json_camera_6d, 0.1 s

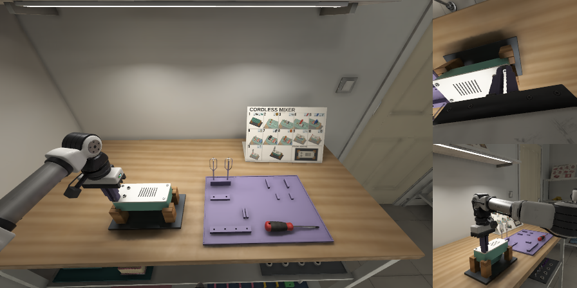R -353 183 567, 0 80 60, -100 0 -1, 8. Base. Camera 627, 0 -80 -60
{"arm": {"position": [-0.353, 0.183, 0.567], "rotation": [0.007, 0.595, -0.803, -1.000, 0.003, -0.007], "gripper": 0.008}, "base": [0.000, 0.000, 0.000]}

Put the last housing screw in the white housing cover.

{"arm": {"position": [-0.353, 0.184, 0.566], "rotation": [0.009, 0.595, -0.804, -1.000, 0.004, -0.008], "gripper": 0.023}, "base": [0.000, 0.000, 0.000]}
